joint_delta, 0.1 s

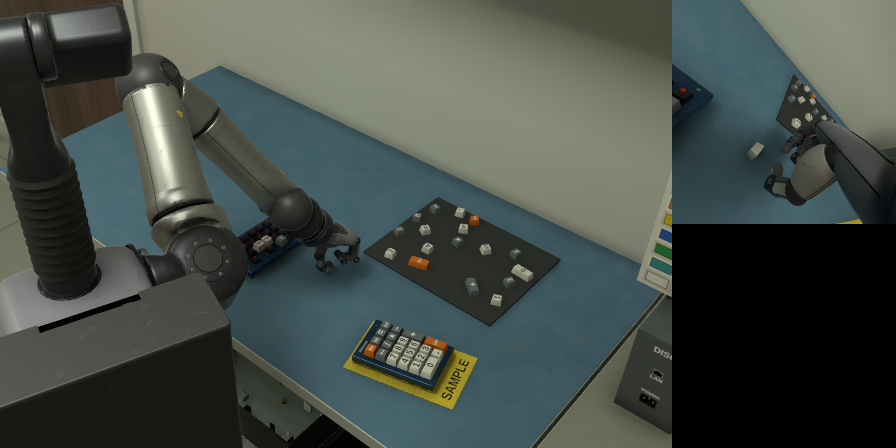R joints 122 2 -50 132 -22 22 81, 266 -460 828, 0 0 -100, 9 -100 0, 8, tips 14 25 90, 15 55 92, 5 37 63, -8 34 56. Torso joints 724. Base. Camera -682 65 1787, 68 -38 -62, -48 -88 1

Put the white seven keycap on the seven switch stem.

R499489506488497459501504t500497500i500502500m500500500r500500500 B500500500
